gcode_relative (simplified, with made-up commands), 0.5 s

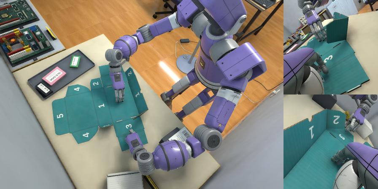R 510 -54 14, 10 3 -99, 3 100 3, 96, tips 15 -14 121, 21 106 124, 4 106 125, -13 107 122. L 525 251 2, 1 -17 -99, -5 98 -17, 30, tips 16 -15 107, 16 -77 107, 6 -44 74, -10 -40 66. Base. Camera 667 467 960, -26 -42 -87, -93 35 10

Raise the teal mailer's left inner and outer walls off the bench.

T1 G91 G1 X0.0 Y0.0 Z0.0 A0.0 B0.0 C0.0 S90.1
T2 G91 G1 X0.6 Y-0.4 Z7.7 A-0.5 B-0.1 C0.1 S15.1
T2 M100 (thumb) 1.1 -0.2 -0.2
